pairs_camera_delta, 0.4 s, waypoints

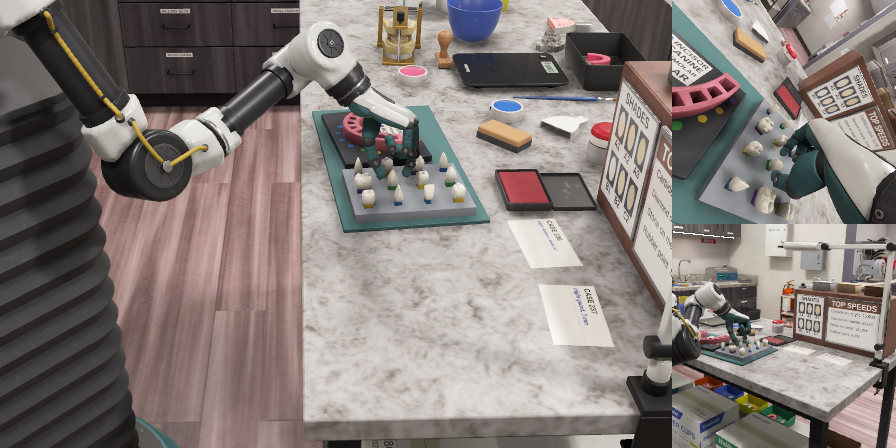R 90 -85 1336, 6 95 31, 100 -8 5, 13, tips 15 28 124, 16 67 125, 6 43 75, -10 40 66, -21 39 59. Base. Camera 706, 1 -84 -54

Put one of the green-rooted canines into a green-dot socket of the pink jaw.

position x=+0 y=+6 z=+4 rotation rx=+0.0 ry=+0.1 rz=-0.1 grip=-7 thumb thumb_x=+0 thumb_y=+4 thumb_z=+0 index index_x=+0 index_y=-6 index_z=+0 middle middle_x=+0 middle_y=+0 middle_z=+0 ring ring_x=+0 ring_y=+0 ring_z=+0 little little_x=+0 little_y=+0 little_z=+0 | base forward=+0 left=+0 turn_left=+0.0
